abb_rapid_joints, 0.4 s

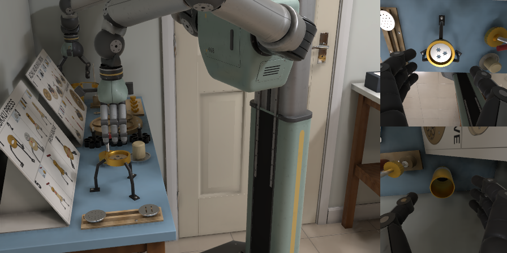R joints -31 114 -3 64 -64 34 98, 396 -741 132, 1 0 -100, 94 -33 1, 88, tips 0 -53 145, 23 52 147, 0 52 147, -23 52 147. L joints 117 17 -113 101 -70 22 -119, 511 54 175, 0 0 -100, -38 -92 0, 88, tips 0 54 145, 23 -52 147, 0 -52 147, -23 -52 147. Torso joints 715. Base. Camera 887 1126 620, -46 -81 -36, -87 50 -1
T_ROB_R: MoveAbsJ [-30.8,113.8,-3.3,64.4,-64.1,33.9,98.1], vmax, fine, tool0;
T_ROB_R: g_MoveTo 87.5;
T_ROB_R: Set_thumb [0.0,-53.5,145.2];
T_ROB_R: Set_index [23.0,51.8,146.7];
T_ROB_R: Set_middle [0.0,51.8,146.7];
T_ROB_R: Set_ring [-23.0,51.8,146.7];
T_ROB_L: MoveAbsJ [117.2,16.8,-113.1,101.0,-70.1,22.4,-119.4], vmax, fine, tool0;
T_ROB_L: g_MoveTo 88.3;
T_ROB_L: Set_thumb [0.0,54.1,144.9];
T_ROB_L: Set_index [23.0,-51.6,146.7];
T_ROB_L: Set_middle [0.0,-51.9,146.5];
T_ROB_L: Set_ring [-23.0,-51.8,146.6];
Set_torso [715.4];
Set_base [0.0,0.0,0.0];

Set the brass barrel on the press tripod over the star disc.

T_ROB_R: MoveAbsJ [-34.3,112.5,-1.9,63.8,-61.5,33.3,98.9], vmax, fine, tool0;
T_ROB_R: g_MoveTo 77.3;
T_ROB_R: Set_thumb [0.0,-48.5,145.2];
T_ROB_R: Set_index [23.0,46.8,146.7];
T_ROB_R: Set_middle [0.0,46.8,146.7];
T_ROB_R: Set_ring [-23.0,46.8,146.7];
T_ROB_L: g_MoveTo 89.1;
T_ROB_L: Set_thumb [0.0,54.2,145.0];
T_ROB_L: Set_index [23.0,-52.2,146.6];
T_ROB_L: Set_middle [0.0,-52.3,146.5];
T_ROB_L: Set_ring [-23.0,-52.2,146.6];
